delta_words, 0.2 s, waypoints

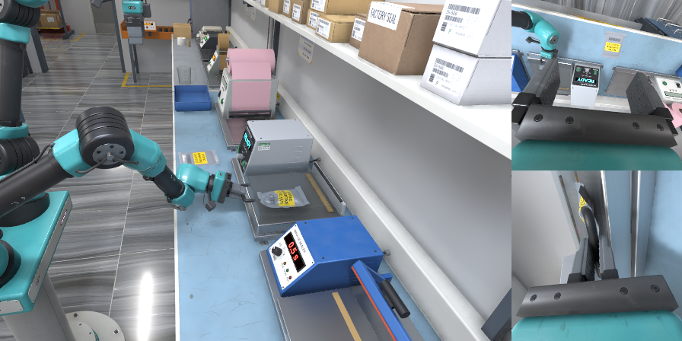R -9 670 903, 96 26 -2, -26 96 -6, 11. L -357 215 1080, 0 100 0, -22 0 98, 94. Camera 1605, 3 54 84, 100 -6 0

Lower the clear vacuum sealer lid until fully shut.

R right 2 down 7 away 2 tipleft 2 open 12 L right 1 away 1
